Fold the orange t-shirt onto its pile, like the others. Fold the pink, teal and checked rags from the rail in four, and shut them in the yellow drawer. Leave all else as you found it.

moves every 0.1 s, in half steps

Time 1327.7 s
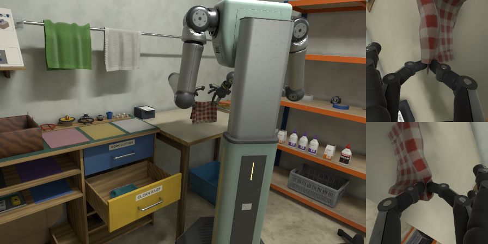C517 R559584652463577553494442581000t500489644i523578645m500507645r477577645e660549583 L527586649531576557506559419002t500512644i523423646m500493644r477413641e508557535

R524496488 L525494486502498500500e524500482
R527496486500498500500 L525496486
R527496486500498500500 L527496486
R524496488 L525494486
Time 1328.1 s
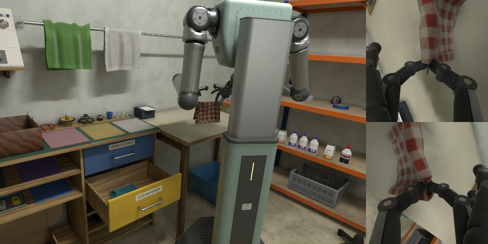C517 R563583650462576552493441581000t500489644i523578645m500507645r477577645e666548579 L532585647530576558507559420002t500512644i523423646m500493644r477413641e512557531

R524498488502498500500 L525496484500498500500
R524498488 L525496486
R526496488500498498500 L527496486502498498500
R524496488e522490490 L525496486
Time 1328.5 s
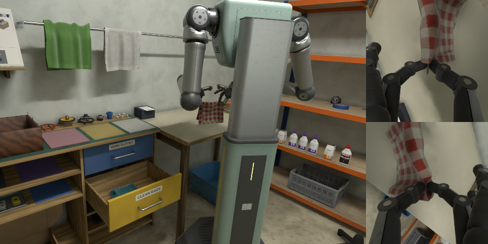C517 R569583648461576552491441580000t500489644i523578645m500507645r477577645e671546576 L538584644530575559508559420002t500512644i523423646m500493644r477413641e514557527

R524496488500498500500e526488492 L523496486
R524496488 L525496486500498500500
R524498488500498500500 L525498486
R523498486 L525494486502498500500
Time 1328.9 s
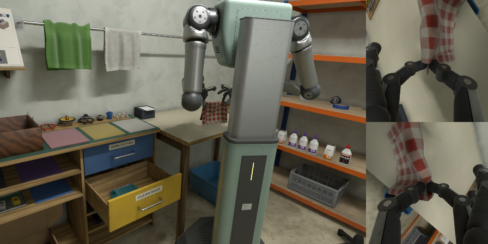C517 R575582645461576552490441580000t500489644i523578645m500507645r477577645e676544574 L543584641529575559509559420002t500512644i523423646m500493644r477413641e515556522

R524496488502498500500 L523494486
R524496488 L523496484
R524496488500498500500 L525496486500498498500
R524496488500498500500 L525496486
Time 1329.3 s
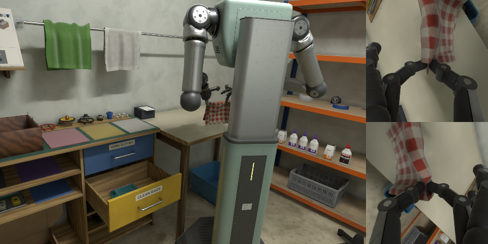C517 R580582643460576551489440579000t500489644i523578645m500507645r477577645e682540571 L549583639529575560510560421002t500512644i523423646m500493644r477413641e514555518

R524498488 L525496486502498500500
R525498486502498500500 L525496486502498500500
R524496488 L523496486
R524496488500498500500 L523494486
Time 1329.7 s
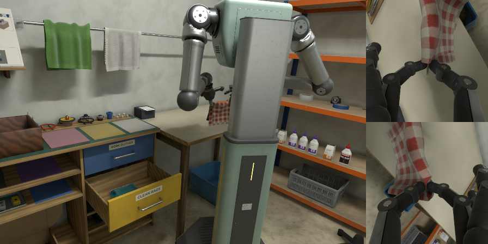C517 R586581641459575552489439579000t500489644i523578645m500507645r477577645e688536569 L554582636528574561512560421002t500512644i523423646m500493644r477413641e511554516

R524498488500498498500 L523496486502498500500
R522496488 L523496486
R521496487500498500500 L521496487
R518496489 L518496489500498498500
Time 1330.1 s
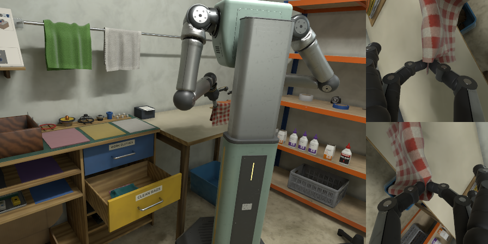C517 R591581639458575551487440579000t500489644i523578645m500507645r477577645e694531567 L559582634528574562512561422002t500512644i523423646m500493644r477413641e507554516

R516496493502498500500 L516498489
R511498494 L512498490
R505498495
hold
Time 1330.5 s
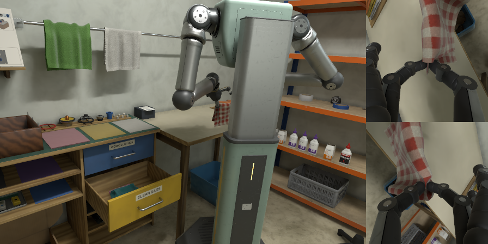C517 R594580638458575551487439578000t500489644i523578645m500507645r477577645e696528566 L562582632528574562513561422002t500512644i523423646m500493644r477413641e506554516

hold
hold
hold
hold
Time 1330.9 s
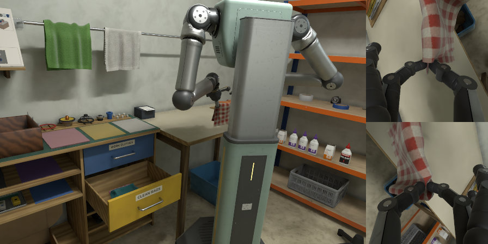C517 R594580638458575551487439578000t500489644i523578645m500507645r477577645e696528566 L562582632528574562513561422002t500512644i523423646m500493644r477413641e506554516

hold
hold
B500501501
B499506505
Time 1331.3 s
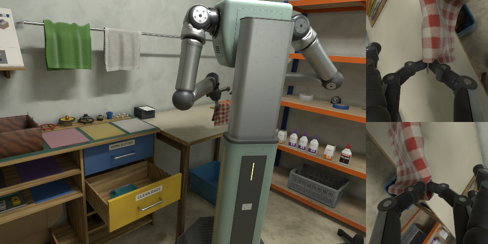C517 R594580638458575551487439578000t500489644i523578645m500507645r477577645e696528566 L562582632528574562513561422002t500512644i523423646m500493644r477413641e506554516

R496498497 B496515511
L494498497500500500500 B493525519
B491534526
B489542532
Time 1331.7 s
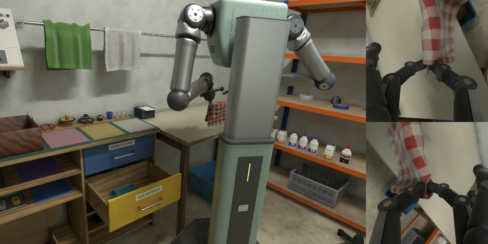C517 R579580634455575549483439577000t500489644i523578645m500507645r477577645e685529568 L548582627524574563517561422002t500512644i523423646m500493644r477413641e497554508

B487549537
R501500498 B485556543
B484560546
L499498496 B482563549
